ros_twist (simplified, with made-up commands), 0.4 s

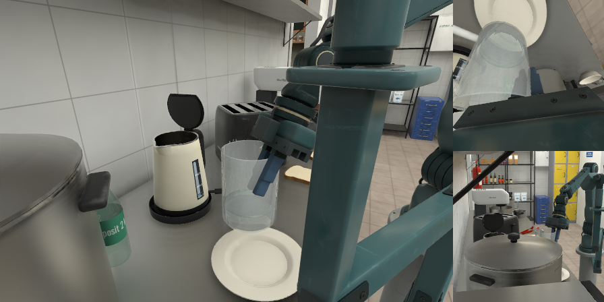R 208 370 201, 13 43 -89, -95 30 1, 10. Camera -41 648 412, 71 -60 -37, -65 -76 -2

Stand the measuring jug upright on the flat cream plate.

twist: {linear: {x: -0.075, y: -0.019, z: -0.127}, angular: {x: 0.00, y: -0.01, z: 0.41}}
gripper: {position: 0.000}
